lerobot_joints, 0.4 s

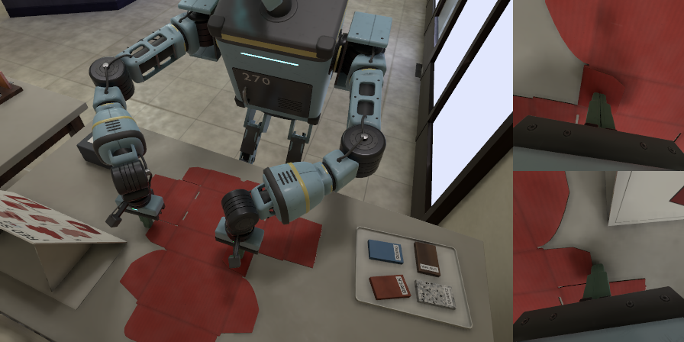R joints 108 29 -98 73 -95 77 -140, 597 -207 12, 0 -3 -100, 9 -100 3, 0. L joints 108 13 -97 64 -94 78 -128, 597 75 20, 0 -1 -100, 0 -100 1, 0. Torso joints 399. Base. Camera 937 205 778, -63 -18 -76, -32 95 4
{"right_j1.pos": 108.0, "right_j2.pos": 29.1, "right_j3.pos": -98.0, "right_j4.pos": 72.7, "right_j5.pos": -95.4, "right_j6.pos": 76.9, "right_j7.pos": -140.0, "right_grip.pos": 0, "left_j1.pos": 107.9, "left_j2.pos": 12.6, "left_j3.pos": -96.9, "left_j4.pos": 63.8, "left_j5.pos": -94.0, "left_j6.pos": 77.8, "left_j7.pos": -127.9, "left_grip.pos": 0, "t1.pos": 399.4, "forward.pos": 0.0, "left.pos": 0.0, "turn_left.pos": 0.0}

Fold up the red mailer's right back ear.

{"right_j1.pos": 108.7, "right_j2.pos": 30.9, "right_j3.pos": -97.8, "right_j4.pos": 77.4, "right_j5.pos": -97.6, "right_j6.pos": 74.7, "right_j7.pos": -136.9, "right_grip.pos": 0, "left_j1.pos": 107.4, "left_j2.pos": 12.3, "left_j3.pos": -97.2, "left_j4.pos": 63.2, "left_j5.pos": -94.3, "left_j6.pos": 77.3, "left_j7.pos": -128.1, "left_grip.pos": 5, "t1.pos": 399.0, "forward.pos": 0.0, "left.pos": 0.1, "turn_left.pos": 0.0}
